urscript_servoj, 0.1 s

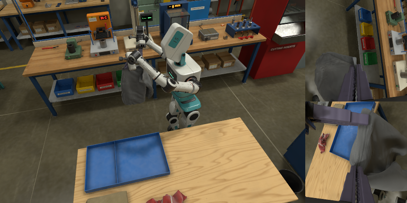R joints 125 38 -68 92 -56 91 -108, 396 -57 546, 23 56 -79, 7 -82 -57, 4. L joints 120 16 -75 59 122 -83 56, 522 -43 545, 18 -67 -72, -7 -74 67, 4. Torso joints 397. Base. Camera 717 1208 1386, -21 -68 -70, -94 34 -4
servoj([2.1849, 0.6596, -1.1924, 1.5978, -0.9792, 1.5814, -1.8871]) # right
rq_move(248) # right
servoj([2.0986, 0.2826, -1.3103, 1.0222, 2.1340, -1.4464, 0.9688]) # left
rq_move(246) # left
set_torso([0.397])
set_base([0.000, 0.000, 0.0000])

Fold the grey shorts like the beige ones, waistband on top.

servoj([2.1832, 0.6568, -1.1939, 1.5915, -0.9779, 1.5834, -1.8888]) # right
rq_move(255) # right
servoj([2.0962, 0.2809, -1.3100, 1.0158, 2.1344, -1.4469, 0.9626]) # left
rq_move(249) # left
set_base([0.024, 0.000, 0.0000])
